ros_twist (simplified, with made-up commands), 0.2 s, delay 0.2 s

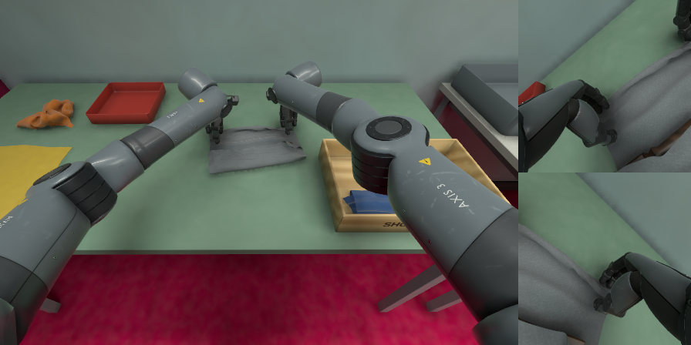R 787 -93 21, -16 -1 -99, 98 7 -16, 30, tips 17 23 124, 26 70 125, 6 70 125, -15 69 121. L 745 138 23, -17 -3 -99, -98 -8 17, 42, tips 17 -17 124, 26 -76 125, 6 -76 125, -15 -76 121. Base. Head 0 49. Camera 129 0 534, 66 0 -75, 0 -100 0

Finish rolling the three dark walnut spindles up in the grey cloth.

right_twist: {linear: {x: 0.004, y: 0.006, z: 0.000}, angular: {x: -0.01, y: -0.12, z: 0.00}}
right_gripper: {position: 0.023}
right_thumb: {thumb_x: 0.000, thumb_y: 0.014, thumb_z: -0.002}
right_index: {index_x: 0.000, index_y: -0.003, index_z: -0.002}
right_middle: {middle_x: 0.000, middle_y: 0.000, middle_z: 0.000}
right_ring: {ring_x: 0.000, ring_y: 0.000, ring_z: 0.000}
left_twist: {linear: {x: 0.016, y: -0.003, z: -0.001}, angular: {x: 0.00, y: -0.12, z: 0.05}}
left_gripper: {position: 0.034}
left_thumb: {thumb_x: 0.000, thumb_y: -0.002, thumb_z: 0.000}
left_index: {index_x: -0.001, index_y: 0.011, index_z: 0.000}
left_middle: {middle_x: 0.000, middle_y: 0.020, middle_z: 0.000}
left_ring: {ring_x: 0.000, ring_y: 0.000, ring_z: 0.000}
cmd_vel: {linear: {x: 0.000, y: 0.000}, angular: {z: 0.00}}
head: {pan: 0.00, tilt: 0.00}
